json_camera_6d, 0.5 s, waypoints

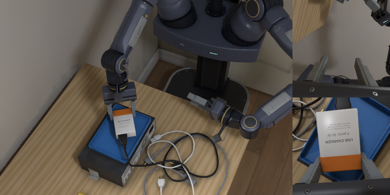R -84 60 1506, 8 79 61, -99 15 -7, 68. L 166 7 1524, -82 -42 39, -26 -33 -91, 53. Camera 1391, -3 -59 -81
{"right": {"position": [-0.084, 0.060, 1.506], "rotation": [0.151, 0.597, -0.788, -0.985, 0.154, -0.072], "gripper": 0.068}, "left": {"position": [0.166, 0.007, 1.524], "rotation": [-0.508, 0.846, -0.165, -0.261, -0.333, -0.906], "gripper": 0.053}}

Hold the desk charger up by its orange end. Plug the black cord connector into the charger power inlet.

{"right": {"position": [-0.085, 0.061, 1.507], "rotation": [0.146, 0.592, -0.793, -0.986, 0.149, -0.070], "gripper": 0.058}, "left": {"position": [0.165, 0.006, 1.525], "rotation": [-0.508, 0.846, -0.165, -0.262, -0.333, -0.906], "gripper": 0.053}}
